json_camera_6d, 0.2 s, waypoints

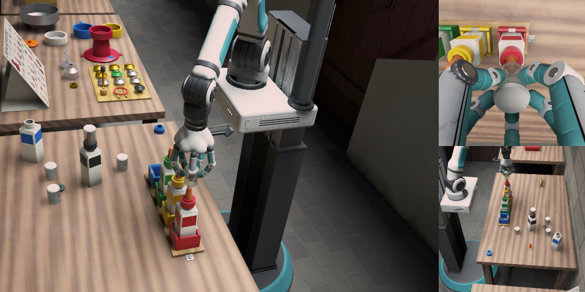R -78 69 1317, -11 82 56, -54 43 -72, 33, tips 0 -25 146, 24 -8 146, 14 19 146, -14 20 146, -23 -8 146. Base. Camera 1093, 11 -82 -56
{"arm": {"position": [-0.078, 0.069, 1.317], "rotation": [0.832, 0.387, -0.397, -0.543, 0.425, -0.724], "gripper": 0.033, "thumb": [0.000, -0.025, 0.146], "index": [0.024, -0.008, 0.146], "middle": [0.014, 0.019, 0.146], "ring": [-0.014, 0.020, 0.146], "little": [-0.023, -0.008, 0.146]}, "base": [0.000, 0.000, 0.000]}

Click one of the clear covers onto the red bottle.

{"arm": {"position": [-0.080, 0.073, 1.321], "rotation": [0.827, 0.394, -0.400, -0.550, 0.422, -0.721], "gripper": 0.018, "thumb": [0.000, -0.009, 0.137], "index": [0.002, -0.001, 0.133], "middle": [0.001, 0.000, 0.134], "ring": [-0.001, 0.000, 0.133], "little": [0.000, 0.001, 0.133]}, "base": [0.000, 0.000, 0.000]}
